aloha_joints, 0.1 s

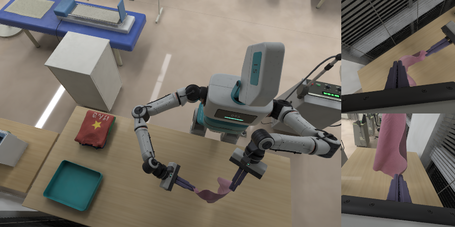R joints 69 60 -64 92 -50 61 -61, 525 -157 1037, 17 85 -49, 98 -19 1, 2. L joints 125 17 -84 92 -88 88 48, 510 -4 1225, 58 -13 -81, -44 -88 -17, 2. Torso joints 354. Base. Camera 664 -266 2100, -45 -7 -89, -20 98 2
[2.181, 0.297, -1.474, 1.599, -1.544, 1.536, 0.831, 0.01, 1.211, 1.054, -1.119, 1.605, -0.874, 1.067, -1.062, 0.01, 0.354, 0.000, 0.000, 0.000]

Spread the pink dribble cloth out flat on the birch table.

[2.149, 0.353, -1.447, 1.661, -1.533, 1.491, 0.734, 0.00, 1.288, 1.070, -1.134, 1.603, -0.927, 1.166, -1.002, 0.00, 0.354, 0.000, 0.000, 0.000]
